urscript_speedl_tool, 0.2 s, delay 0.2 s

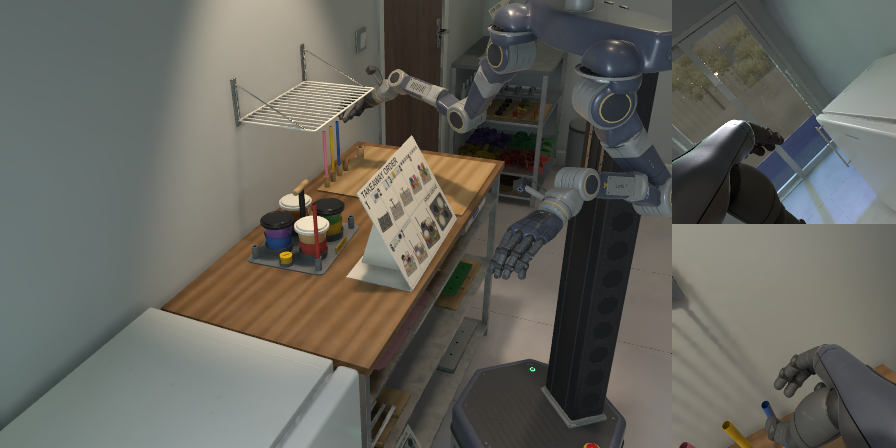R -12 784 2196, -69 67 -29, -39 -1 92, 30, tips 15 24 124, 24 70 125, 7 69 125, -10 41 66, -22 39 60. L 303 722 1091, -36 87 -34, 63 50 59, 96, tips 15 12 123, 21 -106 124, 4 -106 125, -13 -107 122, -28 -104 102. Base. Camera 1009, -2 48 88, 100 5 0

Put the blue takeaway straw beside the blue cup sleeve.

speedl(in_tool([-0.019, 0.003, 0.093, 0.00, 0.00, 0.00]), a=5) # right
rq_move(176) # right
set_thumb([0.000, 0.000, 0.000]) # right
set_index([0.000, 0.000, 0.000]) # right
set_middle([0.000, 0.000, 0.000]) # right
set_ring([0.000, 0.000, 0.000]) # right
set_little([0.000, 0.000, 0.000]) # right
speedl(in_tool([0.000, 0.000, 0.000, 0.00, 0.00, 0.00]), a=5) # left
rq_move(0) # left
set_thumb([0.000, 0.000, 0.000]) # left
set_index([0.000, 0.000, 0.000]) # left
set_middle([0.000, 0.000, 0.000]) # left
set_ring([0.000, 0.000, 0.000]) # left
set_little([0.000, 0.000, 0.000]) # left
set_base([0.000, 0.000, 0.00])
